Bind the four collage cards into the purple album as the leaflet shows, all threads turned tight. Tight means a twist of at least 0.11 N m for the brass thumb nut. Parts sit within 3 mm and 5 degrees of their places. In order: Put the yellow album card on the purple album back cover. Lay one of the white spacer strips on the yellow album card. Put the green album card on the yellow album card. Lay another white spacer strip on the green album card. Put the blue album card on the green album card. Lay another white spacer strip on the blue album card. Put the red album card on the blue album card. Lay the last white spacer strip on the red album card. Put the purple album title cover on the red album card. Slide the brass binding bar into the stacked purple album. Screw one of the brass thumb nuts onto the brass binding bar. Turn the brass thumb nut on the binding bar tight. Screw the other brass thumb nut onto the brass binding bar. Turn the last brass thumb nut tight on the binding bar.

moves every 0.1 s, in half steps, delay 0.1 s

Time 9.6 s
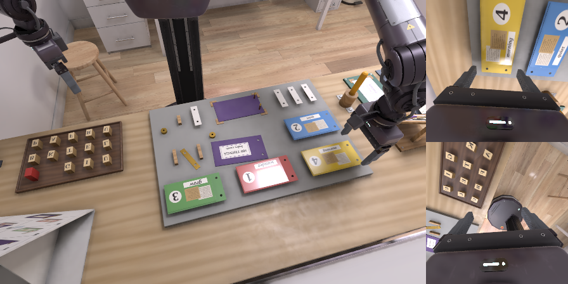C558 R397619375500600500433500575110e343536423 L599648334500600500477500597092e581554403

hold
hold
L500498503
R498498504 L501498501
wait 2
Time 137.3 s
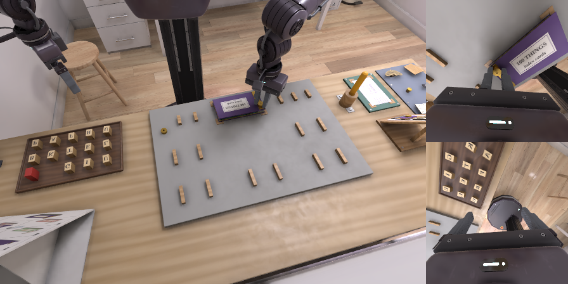C558 R396619375500600500433500575110e343536424 L539651379500600500422500563018e592559423

L499498501499616499500
L500498503500616500500
L500498503500616500500e497494497
L500498503500616500500
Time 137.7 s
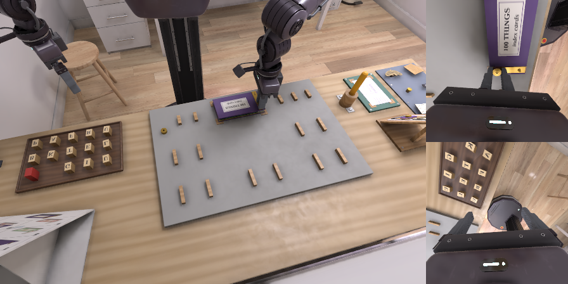C558 R396619375500600500433500575110e343536423 L538651379500600500509500600018e592558423

L500498503500616500500
L500498503500616500500e497492494
L500498503499616499500
L500498503499616499500
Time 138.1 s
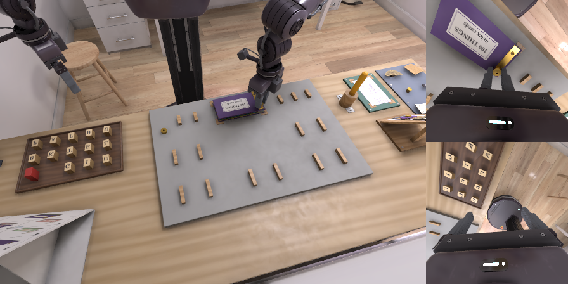C558 R396619375500600500433500575110e343536424 L538651379500600500575500566019e592557423

L500498503500618500500
L500498500500618500500e497492494
L500498500500616500500
L499498501500616500500
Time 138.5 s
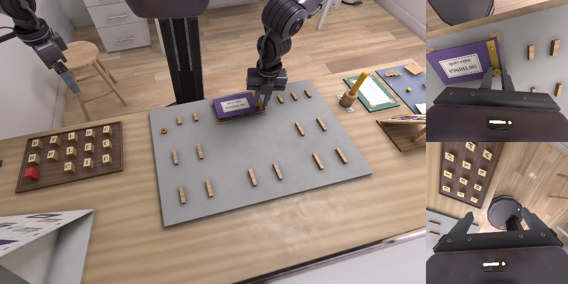C558 R396619375500600500433500574110e343535423 L539651379500600500599500484020e592556423

L499498501499618499500
L499498501499618499500e497492494
L500498503500616500500
L500498503500608500500
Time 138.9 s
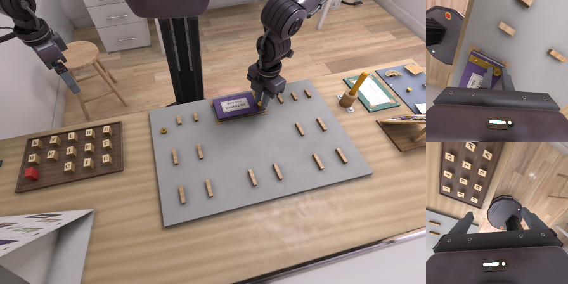C558 R396619375500600500433500575110e343535423 L539651379500600500541499409020e592555422

L498498504500568500500
L498500504500524500500
hold
hold
